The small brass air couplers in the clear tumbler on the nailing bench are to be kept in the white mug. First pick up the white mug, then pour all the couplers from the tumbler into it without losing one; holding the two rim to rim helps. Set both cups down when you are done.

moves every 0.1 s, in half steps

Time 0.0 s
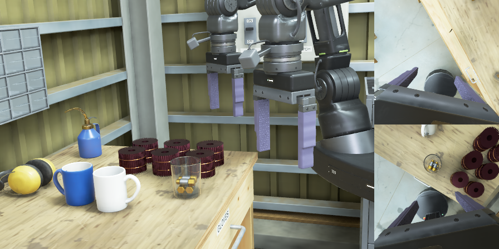C514 R521570550500600500456500590110e592487595 L539570448500600500456500590110e618497479

R502498501500500500491 L502498501500500500491
R499500502 L496500505
R498500501 L488500513
R493502502498498501500 L474502526499502502500
R487506503497494503500 L458506540500504506500
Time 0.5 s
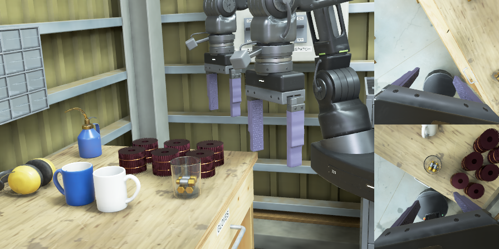C514 R519570550499600499455501589101e591487594 L534570452499600500457500590101e615497480

R482508503493488504500 L441508554501510513500
R479510502488482507500 L428510563499516518500
R477512502485478510500 L423512568500520521500
R475512501484474512500 L422512570501522525500
R475514499484474512500 L420514569501522527500
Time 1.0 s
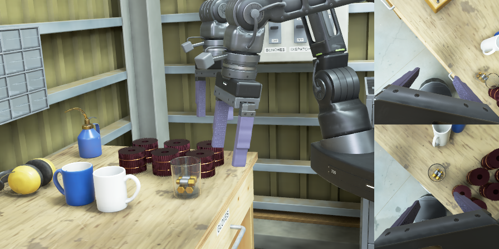C514 R512574550493599486437507578101e588489603 L513574470481598502474493596101e610499484

R475514501482474512500 L423514568501522527500
R475516501482472512500 L423516568501524527500
R477516500482474512500 L423516568500524529500
R480516498483474510500 L423516566502524530500
R480518498482472512500 L426516564503524528500
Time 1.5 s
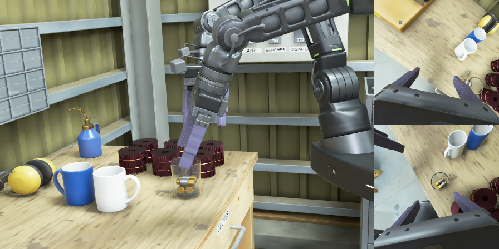C514 R505579550490594467419511557101e586491609 L491579489459590510499488599101e604502486

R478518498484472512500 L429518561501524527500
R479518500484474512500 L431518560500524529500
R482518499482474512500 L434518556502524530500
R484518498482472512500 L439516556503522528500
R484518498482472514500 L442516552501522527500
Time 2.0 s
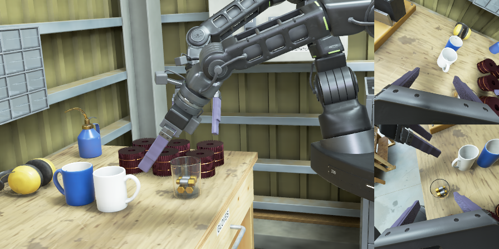C514 R499585550491586449406509532101e582490601 L472585506441578522524490597101e595510486

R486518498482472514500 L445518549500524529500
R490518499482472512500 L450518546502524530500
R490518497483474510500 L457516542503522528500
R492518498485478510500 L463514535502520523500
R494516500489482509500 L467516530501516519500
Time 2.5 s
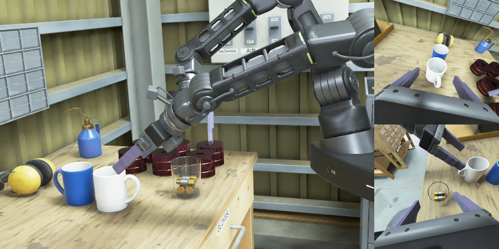C514 R496590550496577436400503509101e571494595 L460590517431564535543497590101e587522480

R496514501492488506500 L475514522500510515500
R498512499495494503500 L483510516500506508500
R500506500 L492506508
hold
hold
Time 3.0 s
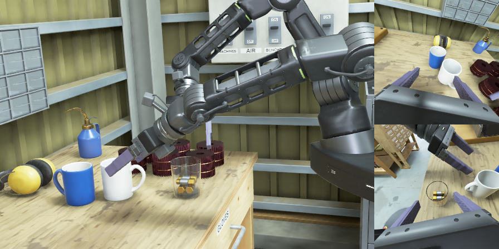C514 R495593550498574433400500503101e567496593 L455593521429559539548500588101e583528479

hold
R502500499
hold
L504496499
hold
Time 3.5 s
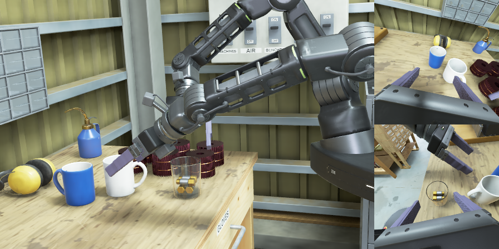C514 R495593550498574433400500503101e567496593 L456592521429559539548500588101e584528479

L504496499
hold
hold
R492496500 L514498502
R481496501499504502500 L526498505500504500500
R471494500498512501500 L537496508502510501500
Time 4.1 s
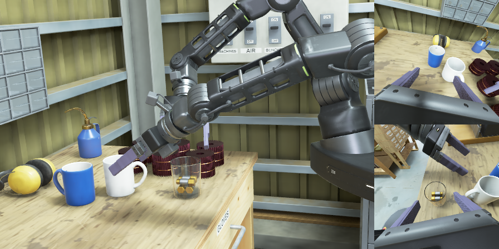C514 R492593550497574433400500505101e566497592 L458592522430559540549500587101e585526478

R461492499498520501500 L545496510502516501500
R456492500497528503500 L549492510500520500500
R454490502495534505500e507496498 L553492513500524500500
R456488502495534503500 L553490513500526500500
R454488500495534503500 L553492513500526500500e514504471
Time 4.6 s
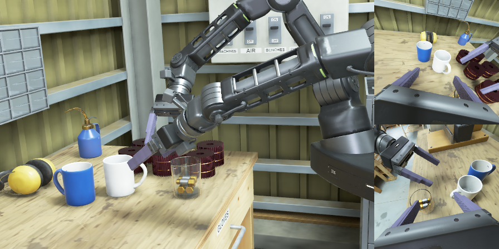C514 R480591550478571433405499531101e566497592 L471591525438559552565500576101e591525467

R454488502496536505500 L551492512500526500500
R458488503496536505500 L549492512500526500500
R460488503495534503500 L549492512502526501500
R460490503495534503500 L547494511502526499500
R462494504495534505500 L543498510501526498500
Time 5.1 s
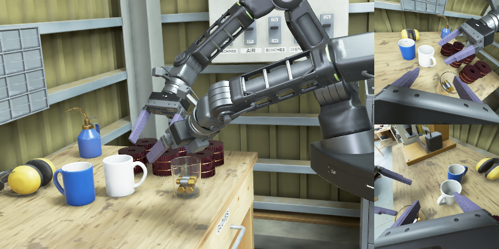C514 R468588551457568441419499558101e569495592 L483589528451559565580500560101e595527460

R465494505495534505500 L540498511500526500500
R469496506497534503500 L537500508500524500500
R474498503497532503500 L533502507500524500500
R479502502497526503500e497500487 L528506506500520500500
R484504506497520503500e496502486 L523506506500516500500
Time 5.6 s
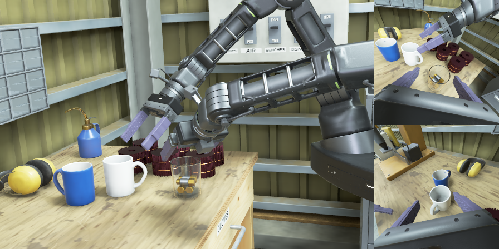C514 R458588552437564456442500582101e569495591 L494590531469559575592500538101e594530458

R489506503498514501500 L519506505500510500500
R491506502500508500500 L516508502501506498500
L510506501
hold
R502498501 L502498501
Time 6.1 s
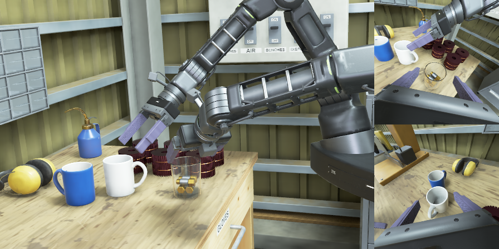C514 R456590553434563460448500586101e568496589 L496592531474559576594500533101e594532457

hold
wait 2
R504496501
R504496499
R504496499
hold
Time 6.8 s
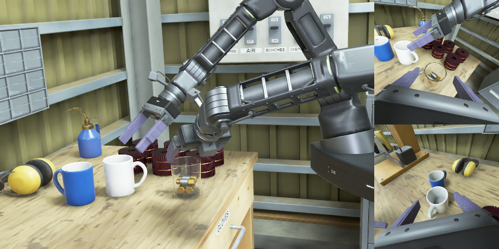C514 R456590553434563460448500585101e568495589 L496592531474559576594499533101e594531457

hold
hold
R501506498 L501506502503500503500
R495516496 L501518504505500504500
R489528495 L497530510513500504500
R484534491 L495540517521500506500
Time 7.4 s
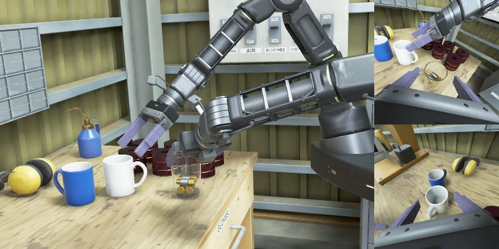C514 R454593552434563460448500585101e565497586 L496596533472554579594500533101e593536455

R479534486499500502500 L492544523521500508500
R480532484 L492544527519500507500
R479528488 L492540527511500505500
R479526488 L493536525
R484522489 L495528524
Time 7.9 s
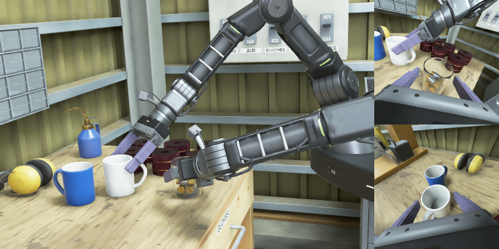C514 R448603548434563460448500585101e557504578 L493608540470542586595500533101e589552454

R488516490500500500460 L497522518500498500460
R491510493500502500460 L499512512500498500460
R495504495500500500460 L500506508500500500460
R499500498
R500498500499500502460 L504500501500500500460
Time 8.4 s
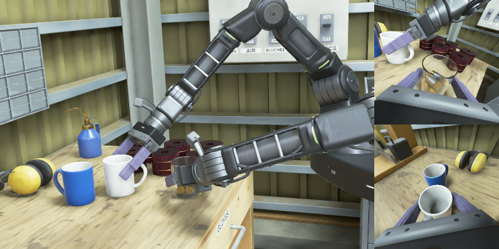C514 R445606547434563460448500585086e554507576 L492612543470542586594500533083e587555456

R502498499499500502460 L502498501500500500460
R504498499500500500460 L504498501500500500460
R504498499500500500490 L502498501500500500490
R502498499500500500490 L502498501500500500490
R502498499500500500490 L502498501500500500490
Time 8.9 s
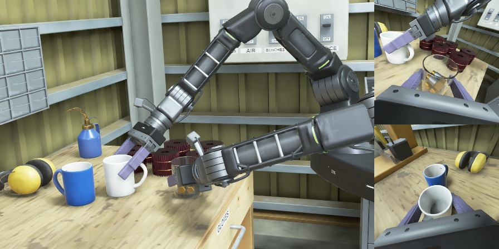C514 R445606547433563460448500586079e554507576 L492612543470542586594500533075e587555455

hold
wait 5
R504488501
R504474501 L502496501
R511456505500498500500 L500480500
R518446509500494500500 L496460499
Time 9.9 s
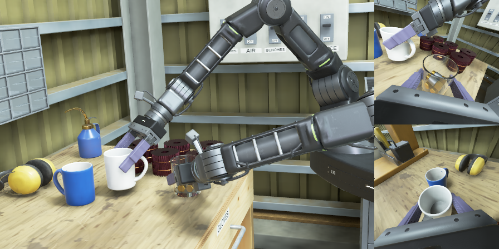C514 R446600547434563459447500585079e557504578 L492610543470542586594499533075e587554456

R526452511501482498500 L487444494499500502500
R530464511503472497500 L473438484499496504500
R534476514503468497500 L459444476493492509500
R538482513503468497500 L449452473488488513500
R539488515503468497500 L442460471487484515500
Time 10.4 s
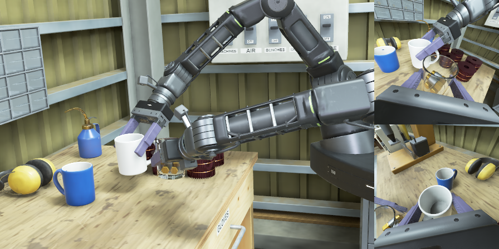C514 R454593550447566446429500570079e561500586 L482597538463545581592507538075e587546459

R540492513501466496500 L438464468485482517500
R538498513501466496500 L438470470485482517500
R537500510503468497500 L437472474485482517500
R533500507503468497500 L439478479485482517500
R529500506503468497500e474520491 L444480484483480516500
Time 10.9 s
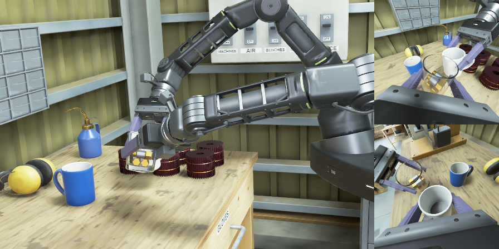C514 R464593553469569434410502544079e558502589 L464590531444549567582527550075e584541466

R524502503503468497500 L451484490483480516500
R519502497503470497500 L455486498483482518500
R512502495501480498500 L462490502483480518500
R506500493500490500500 L471490506483480518500
L485490510485484517500
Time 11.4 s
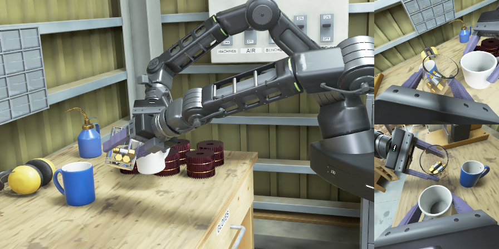C514 R467594553486570430403503523079e552507587 L452587531425548546566548558075e582534476

L493492510488488513500
L501496513492492508500
L503494511496494505500
L505494505
hold
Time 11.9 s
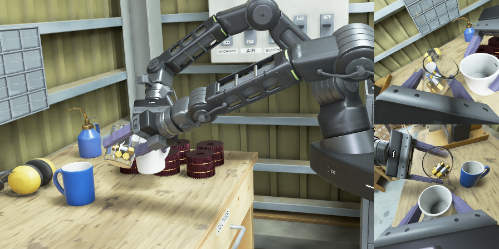C514 R467594553486570430403503523079e552507587 L450587535419545538558556559075e582529483

hold
hold
L503492497495500503500
L503490497490500506500
R504494501502500499500 L502486499483500510500
L502482501475500514500
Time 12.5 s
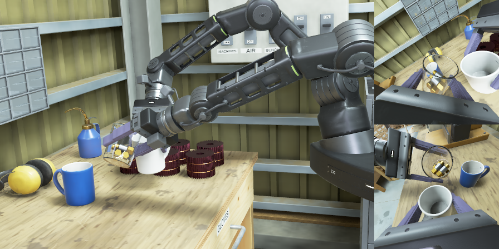C514 R467594553486571431403504523079e552507587 L450586534417544534556563554075e583526486

R504496501502500499500 L506480502472500517500
R504496501502500499500 L506478502472500517500
R504494499504500499500 L506478502470500517500
R504496499505500497500 L506478502470500519500
L505478504470500519500
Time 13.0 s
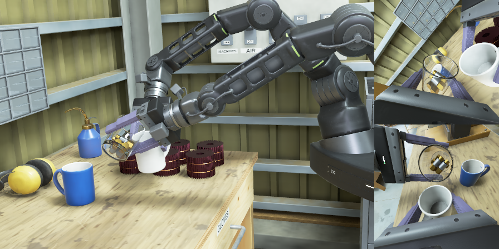C514 R467593553487573433403505524079e552507586 L451581535411538523544583533075e586518500

R502496501502500499500 L507480506470498519500
R502494501 L508480508472498517500
R504494499502500499500 L509478507472500517500
L509480507475500516500
L509484507477500514500
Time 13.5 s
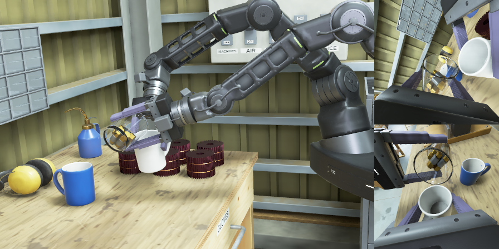C514 R467593553488575435403506524079e552507585 L452576537405528514530595510075e590515516

L507486506480498513500e506506537
L505484505482498512500e506506531
L507486504483500510500e506506531
L507488504485500510500
L507488504485500510500
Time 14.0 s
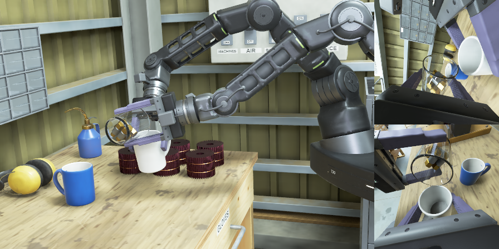C514 R467593553488575435403506524079e552507585 L453573539403520510520598493075e592516526

L507488506485500510500
L507488506485500510500
L507488506483500510500
L509488507485500510500
L509488507485500510500
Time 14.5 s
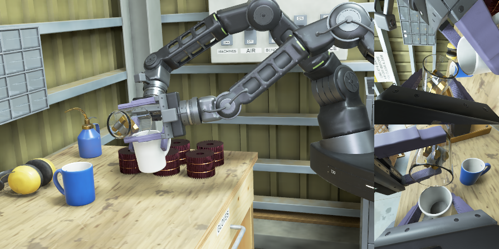C514 R467593553488575435403506524079e552507585 L454571541401513507511597477075e594518533

L507488506485498510500
L508490508485500510500
L509488507485500510500
L509490507485500508500
L507490506485500508500
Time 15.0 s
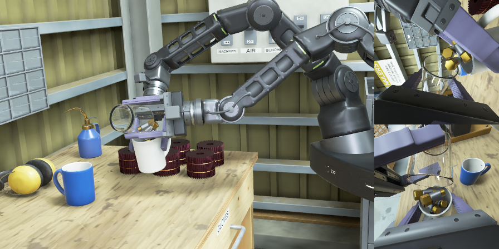C514 R468593553488575435403506524079e552507585 L455569543400505506503593463075e596521539

L507494506485500510500
L507492506487500511500
L509492507488500507500
L508494502491498504500
L504496501495498503500
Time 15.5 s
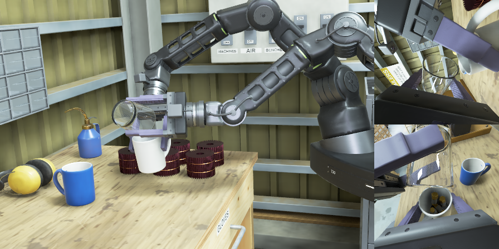C514 R467593553488575435403506524079e552507585 L457568545400499505497588452075e597524544

hold
L502496499499500502500
hold
hold
R505496504 L501492490502502499500
